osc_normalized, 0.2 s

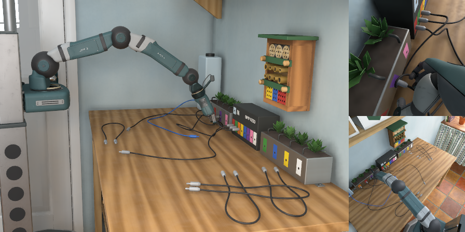R 801 -172 39, 65 42 -63, -14 -75 -64, 33, tips 16 14 109, 15 81 109, 6 43 74. Base. Camera -165 -1844 479, 40 89 -22, 91 -41 2

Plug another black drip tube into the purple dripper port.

[-0.010, -0.006, 0.006, 0.000, 0.000, 0.000, 0.33, 0.000, 0.000, 0.000, 0.000, -0.010, 0.005, 0.000, 0.000, 0.000, 0.000, 0.000, 0.000]
